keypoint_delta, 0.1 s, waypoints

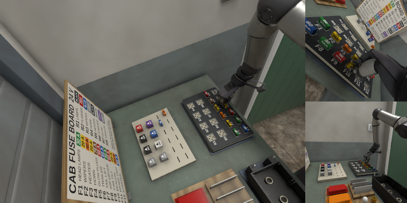R 213 684 494, -1 100 0, -96 -1 -29, 0, tips 12 33 104, 13 48 105, 6 38 54, -8 36 48. Base. Camera 737, -15 77 63, 98 19 0

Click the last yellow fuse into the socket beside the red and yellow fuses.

R501511501502500499502500499t503523489i505476488m500500501r500500500 B500500500
